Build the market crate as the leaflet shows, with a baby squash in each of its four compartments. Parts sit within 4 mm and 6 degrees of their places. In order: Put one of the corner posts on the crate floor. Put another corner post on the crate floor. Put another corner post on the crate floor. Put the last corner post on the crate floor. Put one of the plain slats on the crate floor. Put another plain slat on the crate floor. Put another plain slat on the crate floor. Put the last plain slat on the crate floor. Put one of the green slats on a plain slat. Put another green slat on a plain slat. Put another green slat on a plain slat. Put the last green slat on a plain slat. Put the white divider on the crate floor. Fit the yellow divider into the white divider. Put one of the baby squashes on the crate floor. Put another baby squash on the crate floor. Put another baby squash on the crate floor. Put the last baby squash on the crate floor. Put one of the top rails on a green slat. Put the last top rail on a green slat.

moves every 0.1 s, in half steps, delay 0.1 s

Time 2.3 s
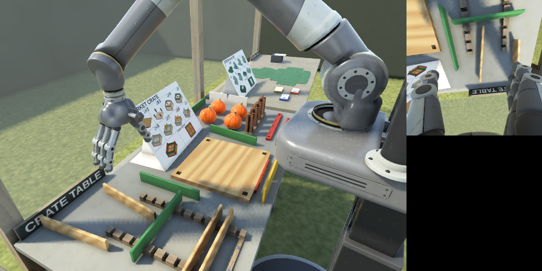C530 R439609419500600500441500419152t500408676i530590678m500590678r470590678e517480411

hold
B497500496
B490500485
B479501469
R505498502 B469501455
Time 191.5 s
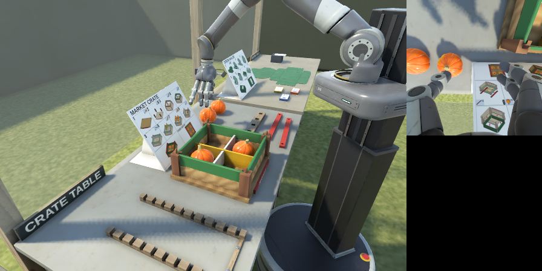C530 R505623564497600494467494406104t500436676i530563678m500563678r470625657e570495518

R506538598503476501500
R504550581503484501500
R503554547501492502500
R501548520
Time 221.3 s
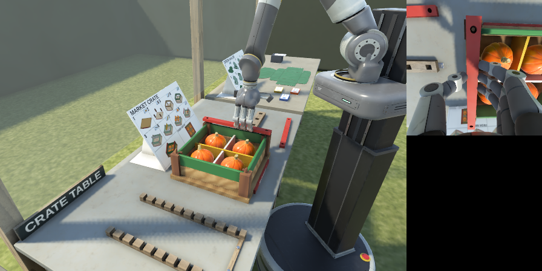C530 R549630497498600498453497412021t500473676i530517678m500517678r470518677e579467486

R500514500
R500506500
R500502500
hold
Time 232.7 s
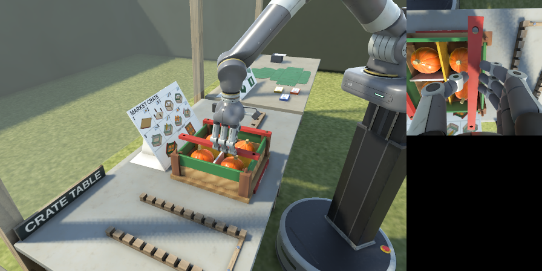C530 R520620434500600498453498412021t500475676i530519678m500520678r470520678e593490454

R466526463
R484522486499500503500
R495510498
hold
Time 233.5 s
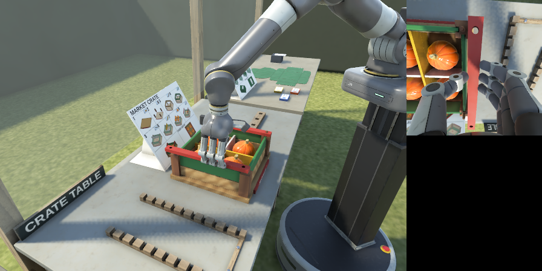C530 R514625426499600498455497411021t500475676i530519678m500520678r470520678e590496451

R516500523503502501500
R518502527
R516504523
R509506513
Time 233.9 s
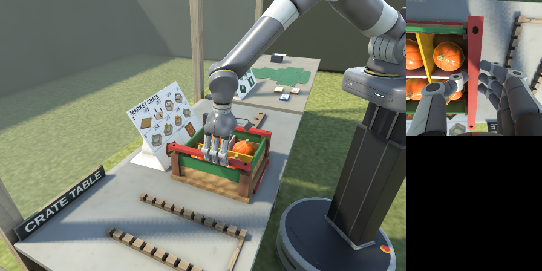C530 R517626431498600499454498411021t500475676i530519678m500520678r470520678e591493453

R503508505
R500512500
R500514500
R500514500
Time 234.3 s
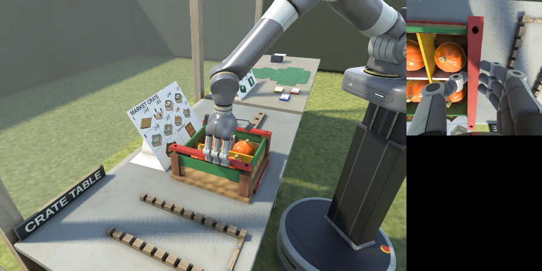C530 R518628432498600499454498411021t500475676i530519678m500520678r470520678e591494453

R500512500
hold
hold
hold
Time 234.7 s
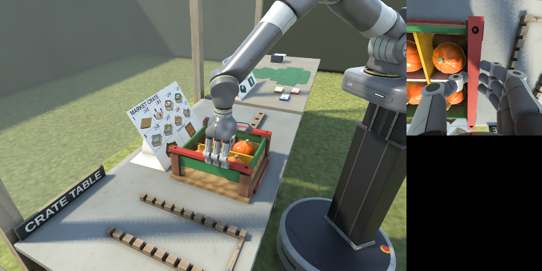C530 R518630432498600499454498411021t500475676i530519678m500520678r470520678e590496453

R500508500
R500516500
R500514500
R498506501
R501504502
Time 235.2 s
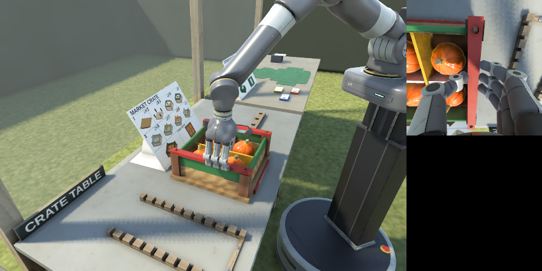C530 R517632432498600499454498411021t500475676i530519678m500519678r470520678e589497452

hold
hold
R500502500t500507498i500497499m500496499r500496499e503500492
R500500500t500501500i500499500m500499500r500499500
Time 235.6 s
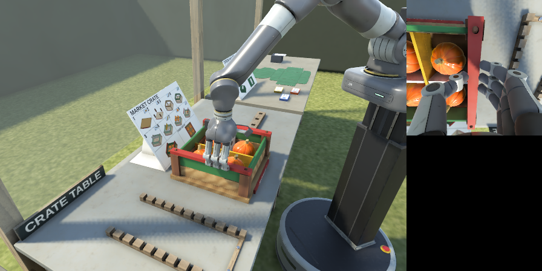C530 R517632432498600499454498411021t500475676i530519678m500520678r470520678e589497452

R500498500t500498500i500501500m500502500r500502500
R500496500t500497500i500503500m500503500r500503500
R500484500t500497500i500504500m500504500r500504500
R500468500t500493500i500510500m500509500r500509500
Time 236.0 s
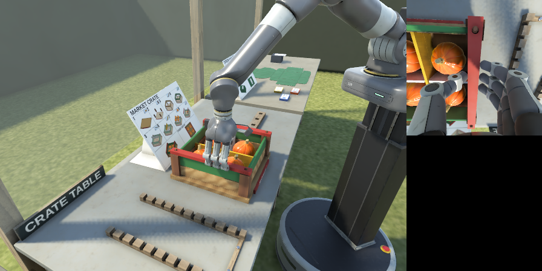C530 R517631432498600499454498411027t500472676i530522678m500522678r470523678e590496452

R500446504t500492500i500511500m500511500r500510500
R500428513
R499416534
R498414555501500497500
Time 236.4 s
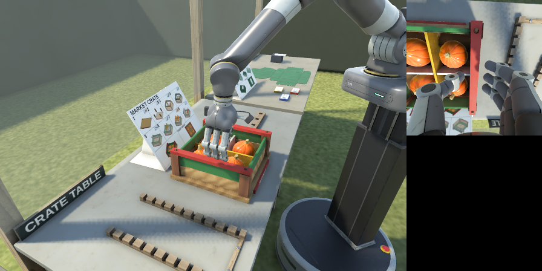C530 R517616435498600499455498411044t500465676i530532678m500533678r470532678e595487455

R493412568
R492412571501500497500
R496424560
R498444546503500496500
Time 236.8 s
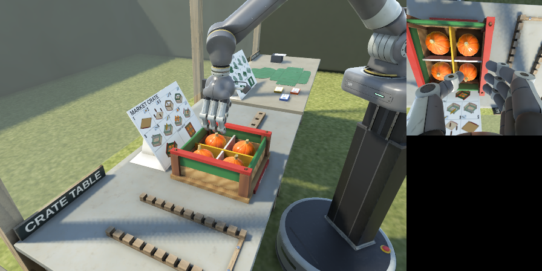C530 R516597450499600499455499411045t500464676i530533678m500533678r470532678e601477463

R497468526
R497486513
hold
R500498500
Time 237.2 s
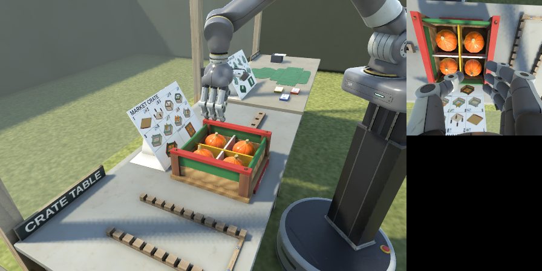C530 R516593454500600500455500411045t500464676i530533678m500533678r470532678e602476465

hold
hold
hold
hold
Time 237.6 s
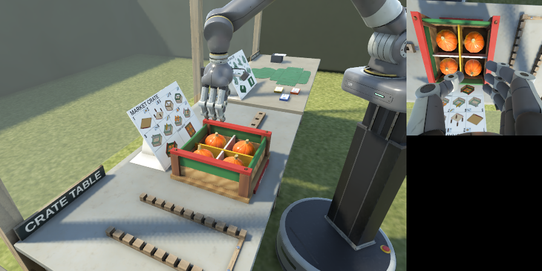C530 R516593454500600500455500411045t500464676i530533678m500533678r470532678e601476465

hold
hold
hold
hold
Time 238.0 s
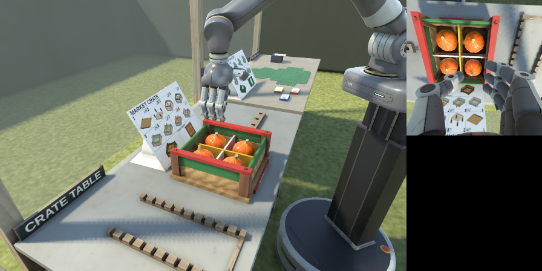C530 R516593454500600500455500411045t500464676i530533678m500533678r470532678e601476465

hold
hold
hold
hold
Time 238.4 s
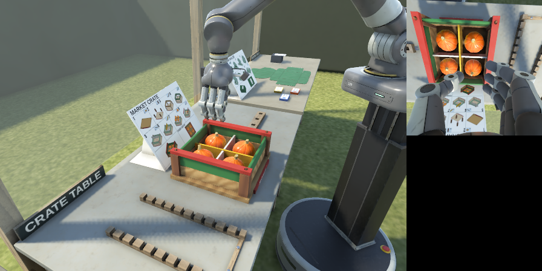C530 R516593454500600500455500411045t500464676i530533678m500533678r470532678e601476465

done
